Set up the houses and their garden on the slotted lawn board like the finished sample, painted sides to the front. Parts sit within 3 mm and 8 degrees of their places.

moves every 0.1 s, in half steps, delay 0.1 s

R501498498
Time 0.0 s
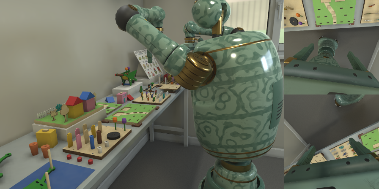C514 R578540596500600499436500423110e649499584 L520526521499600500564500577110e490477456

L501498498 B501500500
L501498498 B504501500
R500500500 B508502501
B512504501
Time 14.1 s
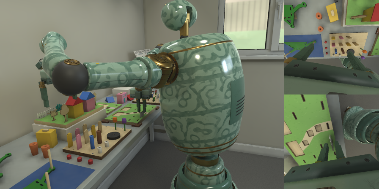C514 R498594524500600499592500460022e532516584 L422553443499600500562500579110e455519383

R523474550
R532490571
R539498589
R544500598
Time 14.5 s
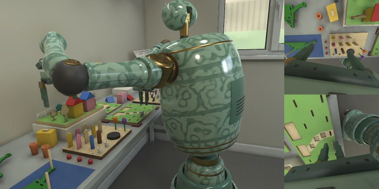C514 R502587534500600499592500460022e542511592 L422553443500600500562500579110e455519382

R547502600
R547502600
R546502599
R545500601
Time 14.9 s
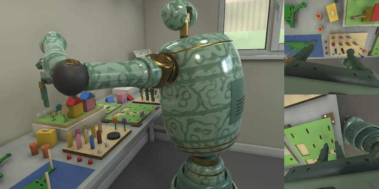C514 R512587555499600499592500460022e563514603 L422553443500600500562500579110e455519382

R545500601
R546502602
R544502598
R540502590
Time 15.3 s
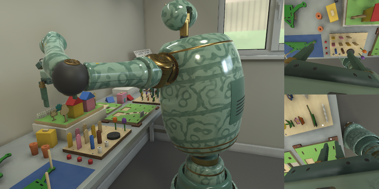C514 R521588577499600499592500460022e585517608 L422553443500600500562500579110e455519382

R535508576
R525524554
R513538532
R505544514
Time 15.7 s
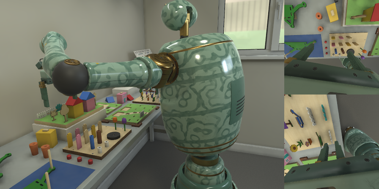C514 R528590593499600499592500460022e598521607 L422553443499600500562500579110e455519382

R502540504
R500530500
R500520500
R500512500
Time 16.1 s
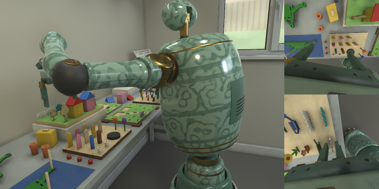C514 R529599595500600500592500460022e598524608 L422553443499600500562500579110e455519383

hold
R501500498
hold
hold
R500500500500500500478
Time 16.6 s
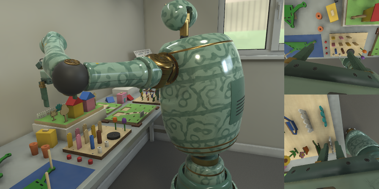C514 R529600595500600500592500460022e597525608 L422553443499600500562500579110e455519383

hold
hold
hold
hold
R501490498
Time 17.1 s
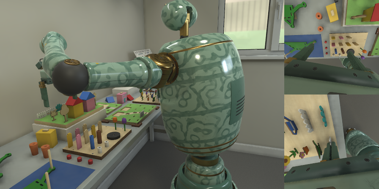C514 R529600595500600500592500460002e597525608 L422553443499600500562500579110e455519383

R501476498
R500456500
R500436500
R501436496
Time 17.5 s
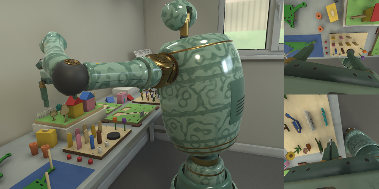C514 R529594595499600500592500460003e598523607 L422553443499600500562500579110e455519383

R498454489
R487476470
R475490446
R466498422e438482503
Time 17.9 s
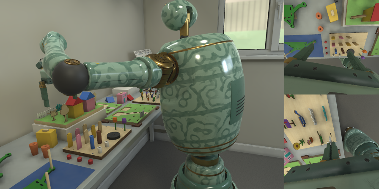C514 R527585590500600500592500460003e598519607 L422553443499600500562500579110e455519383

R459500407e420478500
R455500399
R455498397
R455498397
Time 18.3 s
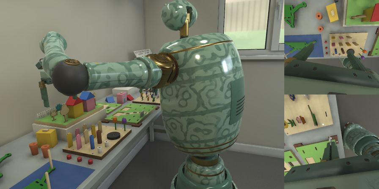C514 R518585571500600500592500460003e582515607 L422553443499600500562500579110e455519383

R457498398
R455500397
R454500398
R454500398
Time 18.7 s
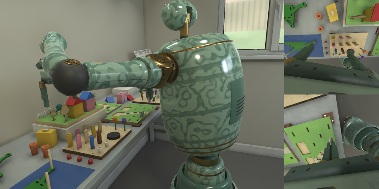C514 R509585549500600500592500460003e559512601 L422553443499600500562500579110e455519383

R455498397
R455498397
R455498397
R457498403
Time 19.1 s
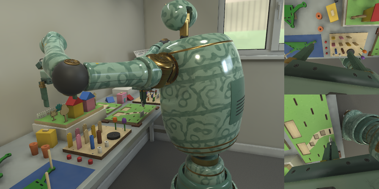C514 R501585530500600500592500460003e538510588 L422553443499600500562500579110e455519383

R462498417
R473506440
R485518466
R492530487
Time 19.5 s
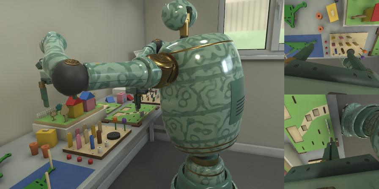C514 R493586511500600500592499460003e525509574 L422553443499600500562500579110e455519383

R497538498
R500536500
R500526500
R500516500
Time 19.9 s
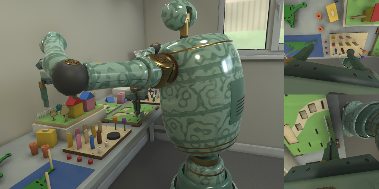C514 R492594510500600499592499460003e523515572 L422553443499600500562500579110e455519383

R501508498
hold
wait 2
R502500501
hold
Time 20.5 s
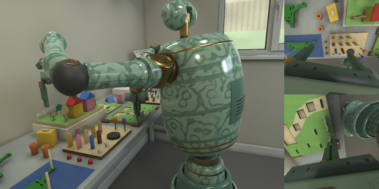C514 R492595510500600499592500460003e522517572 L422553443499600500562500579110e455519383

R500502500
R500504500
R500508500
R502510501
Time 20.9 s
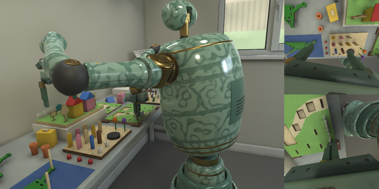C514 R492596510500600499592500460003e522517572 L422553443499600500562500579110e455519383

R502510501
R500508500
R500508500
R500508500
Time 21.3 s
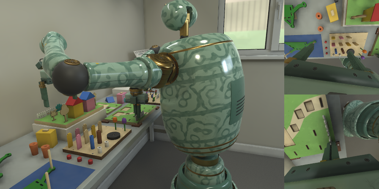C514 R492598510500600499592499460003e522519572 L422553443499600500562500579110e455519383

hold
R500502500
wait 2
R500500500499500502528
hold
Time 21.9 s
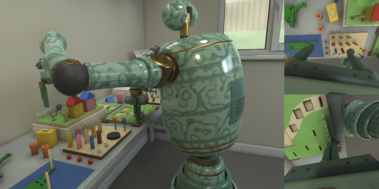C514 R492599510500600499592499460003e522519572 L422553443499600500562500579110e455519383

hold
hold
R503496500
R503484500
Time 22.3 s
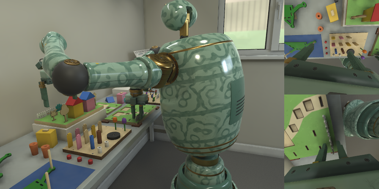C514 R492599510500600499592500460031e522520572 L422553443499600500562500579110e455519383

R500468500
R502448504
R502436514
R503440532
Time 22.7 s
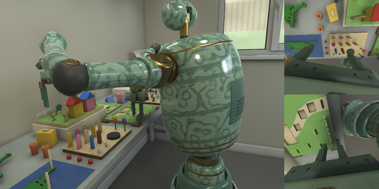C514 R492593510499600499592500460031e523515573 L422553443499600500562500579110e455519383

R505454554
R507472580501500498500
R509486599
R509494609
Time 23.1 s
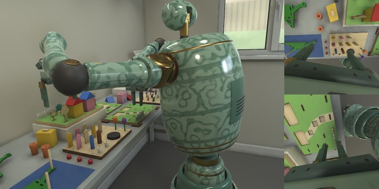C514 R493583522499600499592500460031e531508581 L422553443500600500562500579110e455519383

R510496610
R510496610
R510494610
R509494609
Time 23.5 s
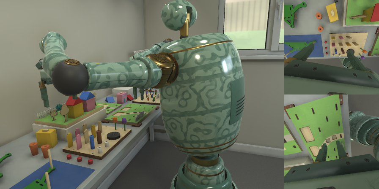C514 R494582545500600499592500460031e546510594 L422553443500600500562500579110e455519382

R509494609
R509496609
R509496609
R507496610
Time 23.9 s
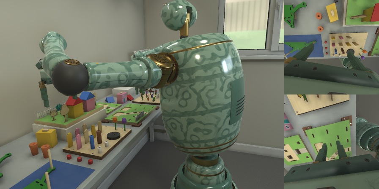C514 R496581569500600499592500460031e560513602 L422553443499600500562500579110e455519382

R509494609
R510494607
R508496603
R507504585
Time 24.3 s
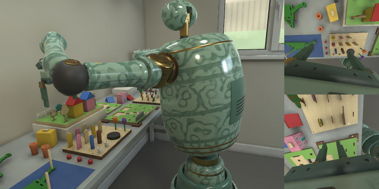C514 R498580592500600499592500460031e568516605 L422553443499600500562500579110e455519382

R505514564
R501532538
R501548518
R501552506
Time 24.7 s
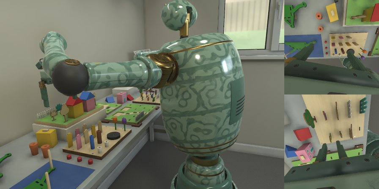C514 R498584607500600499592500460031e570520606 L422553443499600500562500579110e455519382

R500542500
R498530499
R500520500
R501510498
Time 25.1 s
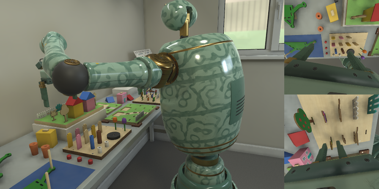C514 R498593608500600500592500460031e570525606 L422553443499600500562500579110e455519383

R501506498
hold
hold
hold
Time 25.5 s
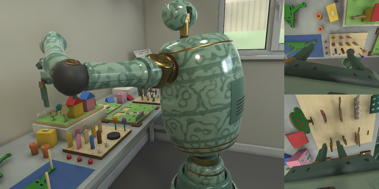C514 R498595608500600500592500460031e570526606 L422553443499600500562500579110e455519383

hold
hold
R501496498
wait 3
R502500501500500500469
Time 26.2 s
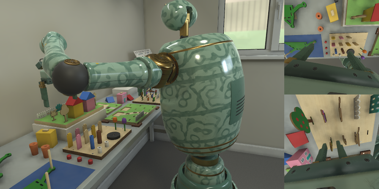C514 R498595607500600500592500460031e570526606 L422553443499600500562500579110e455519383

hold
hold
hold
R501496498
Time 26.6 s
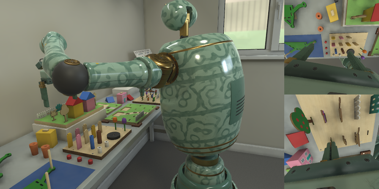C514 R499595608500600500592500460002e570526606 L422553443499600500562500579110e455519383

R501484498
R501468498
R501450496
R499440492
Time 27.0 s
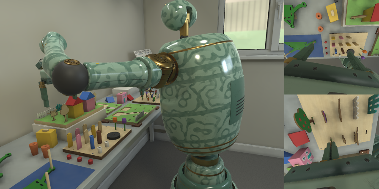C514 R499592608500600500592500460002e570524606 L422553443499600500562500579110e455519383

R494450475
R486466455
R479484432
R473496412
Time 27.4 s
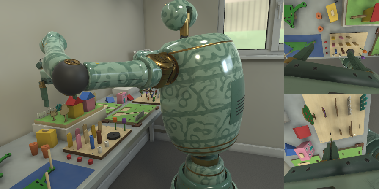C514 R498582604499600500592500460002e569519606 L422553443499600500562500579110e455519383

R469498402e452486484
R469498397e446482479
R469500394e445484477
R468500396
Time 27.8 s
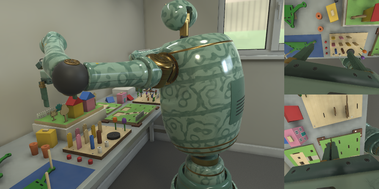C514 R492581585500600500592500460002e560516602 L422553443499600500562500579110e455519383

R468500396
R469498397
R469498397
R469498394
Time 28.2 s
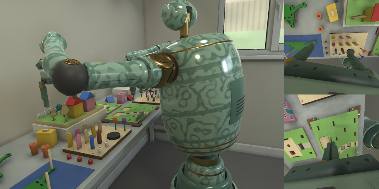C514 R485581563500600500592500460002e546513595 L422553443499600500562500579110e455519383

R468500396
R468500396
R468498399
R472500407
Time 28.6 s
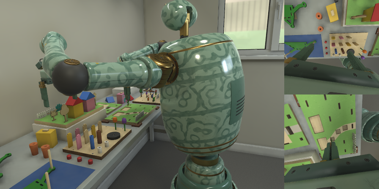C514 R477581537500600500592500460002e532512583 L422553443499600500562500579110e455519383

R477510423
R483520445
R490528470
R497534488
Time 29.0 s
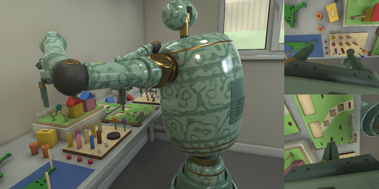C514 R472583521500600500592500460002e522513571 L422553443499600500562500579110e455519383

R501530496
R501520498
R500510500
R502504501
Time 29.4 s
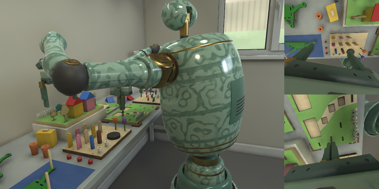C514 R472589519500600499592500460002e521517570 L422553443499600500562500579110e455519383

hold
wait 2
R500500500
R500502500
R500504500
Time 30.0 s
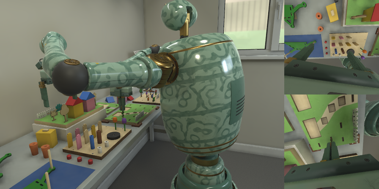C514 R472590519500600499592500460002e521518570 L422553443499600500562500579110e455519382

R500508500
R500510500
R503510500
R503508500
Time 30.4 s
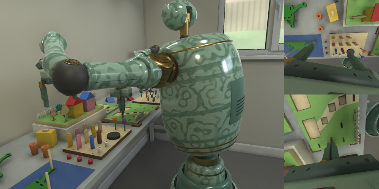C514 R471592519500600499592500460002e521519570 L422553443499600500562500579110e455519382

R500508500
R500508500
hold
hold
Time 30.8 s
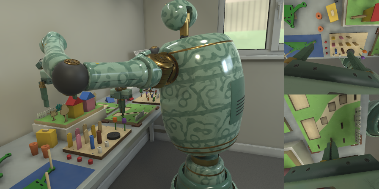C514 R471594519500600499592500460002e521520570 L422553443499600500562500579110e455519382

R502502501500500500519
hold
hold
hold
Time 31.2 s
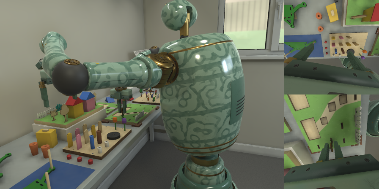C514 R472594519500600499592500460021e521520570 L422553443499600500562500579110e455519382

R501498498
R501490498
R501482498
R502476501
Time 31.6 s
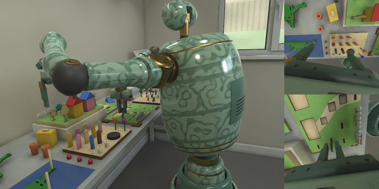C514 R472593519500600499592500460021e521520570 L422553443499600500562500579110e455519382

R503476500
R501486498
hold
hold
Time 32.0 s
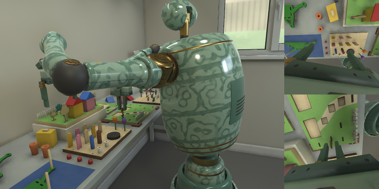C514 R472589519500600499592500460021e521517570 L422553443499600500562500579110e455519382

hold
hold
hold
R500484500
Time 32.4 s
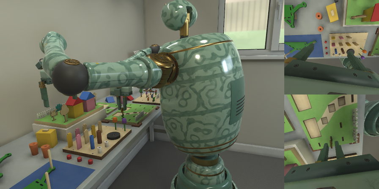C514 R472589519500600499592500460021e521517570 L422553443499600500562500579110e455519382

R502470501
R506456509
R512454521
R521466543
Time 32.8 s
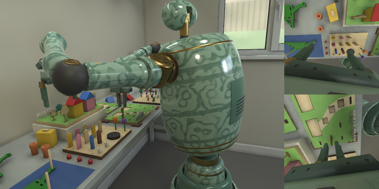C514 R472584520500600499592500460021e522514571 L422553443499600500562500579110e455519382

R531482563
R539494584
R544500598
R548502603
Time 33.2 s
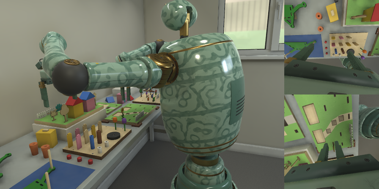C514 R478579533499600499592500460021e530511581 L422553443500600500562500579110e455519382

R548500603
R548500603
R548502603
R548502603
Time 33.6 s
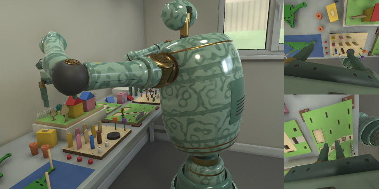C514 R487579555499600499592500460021e547512595 L422553443500600500562500579110e455519382

R546500602e576506535
R546500602e576506529
R547500600e576510525
R547502600e573512519
